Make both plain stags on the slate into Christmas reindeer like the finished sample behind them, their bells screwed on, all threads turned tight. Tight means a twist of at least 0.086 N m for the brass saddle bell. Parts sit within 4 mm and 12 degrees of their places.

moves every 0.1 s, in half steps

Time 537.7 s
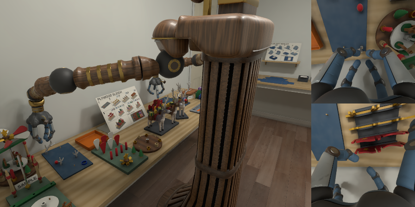C522 R501649706500600500401500489040t500470663i646500658m500529663r356500659e593558661 L324650502495600494503494400030t500525679i525500679m500475679r475500679e404546440

hold
hold
hold
L502518499
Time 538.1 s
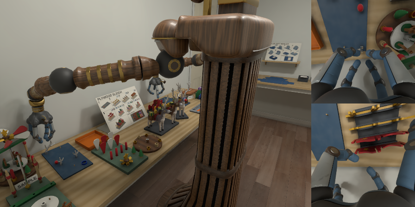C522 R501649706500600500401500489040t500470663i646500658m500529663r356500659e593558661 L325650502495600494503494400030t500525679i525500679m500475679r475500679e404546440

L503540497
L504556498
L502558499
L502560499e505540531
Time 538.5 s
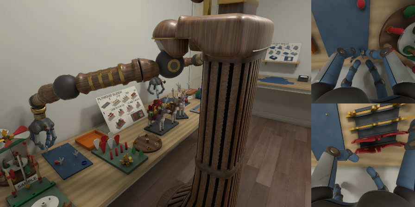C522 R501649707500600500401500489040t500470663i646500658m500529663r356500659e593558661 L325663502496600494503494400030t500525679i525500679m500475679r475500679e404554443

L503554497e504536529
L504542498e505532526
L502528499e504524524
L504516498e504516518
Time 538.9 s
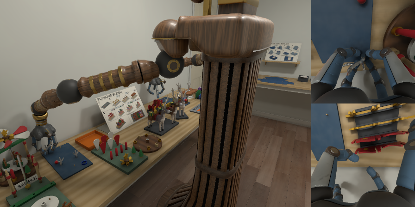C522 R501649707500600500401500489040t500470663i646500658m500529663r356500659e594558661 L325672502495600494503494400030t500525679i525500679m500475679r475500679e405560447

L502504499e502508514
hold
hold
hold
Lt500495500i495500500m500506500r504500500
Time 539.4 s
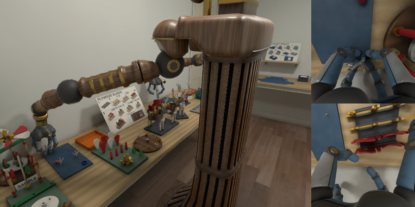C522 R501649707500600500401500489040t500470663i646500658m500529663r356500659e594558661 L325672502495600494503494400030t500525679i525500679m500475679r475500679e405560447

L501498497
Lt500495500i495500500m500506500r505500500
Lt500495500i494500500m500506499r505500500
Lt500495500i494500500m500506500r505500500
